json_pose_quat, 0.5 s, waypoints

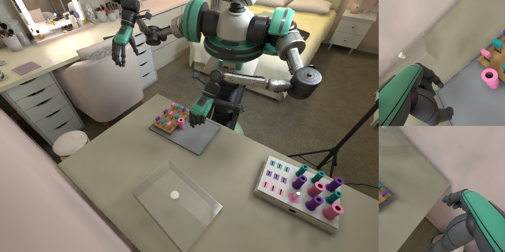R 382 -404 306, 0 0 -100, 100 0 0, 96, tips 15 -12 123, 21 106 124, 4 106 125, -13 107 122, -28 104 102. L 471 -14 115, -2 2 -100, -96 29 2, 27, tips 15 -17 124, 15 -76 125, 7 -43 74, -10 -40 66, -21 -40 59. Base. Camera 1023 209 719, -62 -30 -73, -42 91 -2
{"right": {"position": [0.382, -0.404, 0.306], "rotation": [0.000, -0.707, -0.707, 0.000], "gripper": 0.096, "thumb": [0.015, -0.012, 0.123], "index": [0.021, 0.106, 0.124], "middle": [0.004, 0.106, 0.125], "ring": [-0.013, 0.107, 0.122], "little": [-0.028, 0.104, 0.102]}, "left": {"position": [0.471, -0.014, 0.115], "rotation": [0.003, 0.596, -0.803, -0.012], "gripper": 0.027, "thumb": [0.015, -0.017, 0.124], "index": [0.015, -0.076, 0.125], "middle": [0.007, -0.043, 0.074], "ring": [-0.010, -0.040, 0.066], "little": [-0.021, -0.040, 0.059]}, "base": [0.000, 0.000, 0.000]}

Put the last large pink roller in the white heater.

{"left": {"position": [0.450, -0.109, 0.098], "rotation": [0.002, 0.529, -0.849, -0.007], "thumb": [0.015, -0.018, 0.124], "index": [0.015, -0.075, 0.125]}}
